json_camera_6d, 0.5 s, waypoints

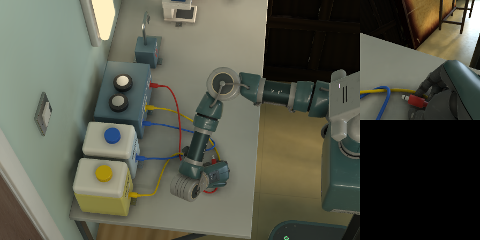R 110 142 1938, -4 -14 99, 99 -13 2, 11, tips 15 28 125, 16 63 126, 6 43 74, -10 40 66, -21 39 60. Base. Camera 1736, -4 -53 -85
{"arm": {"position": [0.110, 0.142, 1.938], "rotation": [-0.122, -0.982, -0.144, 0.992, -0.126, 0.021], "gripper": 0.011, "thumb": [0.015, 0.028, 0.125], "index": [0.016, 0.063, 0.126], "middle": [0.006, 0.043, 0.074], "ring": [-0.010, 0.040, 0.066], "little": [-0.021, 0.039, 0.060]}, "base": [0.000, 0.000, 0.000]}

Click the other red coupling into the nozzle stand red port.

{"arm": {"position": [0.110, 0.144, 1.936], "rotation": [-0.116, -0.984, -0.138, 0.992, -0.121, 0.028], "gripper": 0.001, "thumb": [0.015, 0.039, 0.122], "index": [0.016, 0.052, 0.123], "middle": [0.006, 0.043, 0.074], "ring": [-0.010, 0.040, 0.065], "little": [-0.021, 0.039, 0.059]}, "base": [0.000, 0.000, 0.000]}
